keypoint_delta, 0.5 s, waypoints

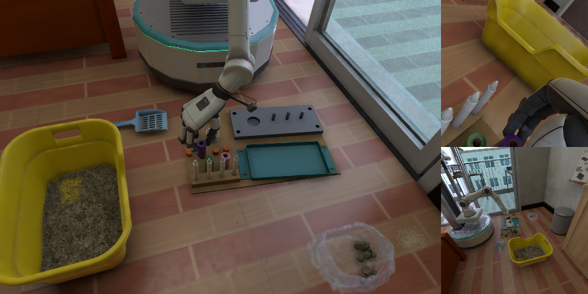R -35 794 648, -1 100 0, -89 0 -46, 25, tips 21 43 176, 34 91 178, 9 89 177, -14 58 81, -31 59 73. Base. Camera 895, 3 78 62, 100 -4 0

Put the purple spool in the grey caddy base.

R601486570487500495514500509t501514496i499494498m500494498r499502498l500501498 B500500500
